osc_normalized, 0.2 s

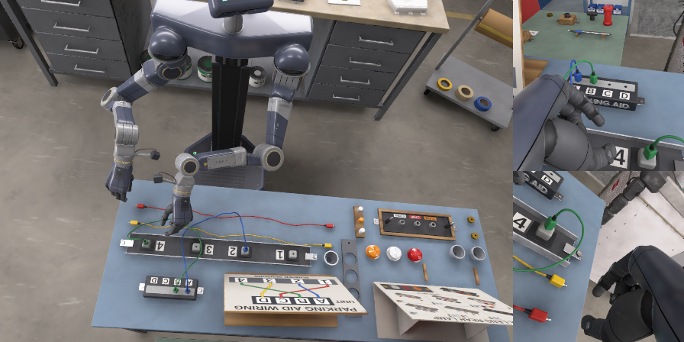R 488 -323 124, 5 -6 -100, 99 -14 6, 13, tips 15 27 125, 16 67 126, 6 43 74, -10 40 66, -21 39 59. L 605 -166 137, 32 -50 -81, -87 -48 -5, 12, tips 16 -28 124, 16 -66 126, 7 -43 71, -10 -40 63, -22 -40 56. Base. Camera 974 30 1348, -45 8 -89, -5 99 11

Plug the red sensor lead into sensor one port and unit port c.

[0.000, 0.050, -0.086, -0.224, 0.038, 0.036, 0.73, 0.000, 0.000, 0.000, 0.000, 0.000, 0.000, 0.000, 0.000, 0.000, 0.000, 0.000, 0.000, 0.000, 0.000, 0.000, -0.051, 0.281, 0.033, 0.154, 0.040, -0.045, 0.75, -0.006, 0.001, 0.002, 0.000, 0.000, 0.000, 0.000, 0.000, 0.000, 0.000, -0.001, 0.008, -0.001, 0.001, 0.007, 0.000, 0.000, 0.000]
